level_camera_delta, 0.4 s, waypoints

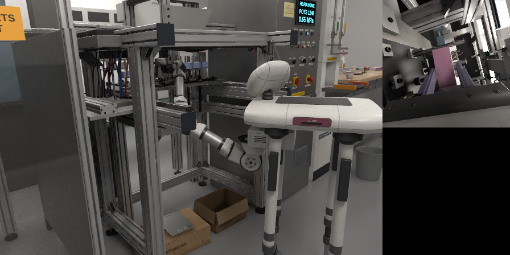R -271 78 1714, -90 3 44, 0 -100 6, 45. Camera 1189, -1 26 97, 100 3 0

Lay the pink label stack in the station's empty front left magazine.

R518498490502500500499
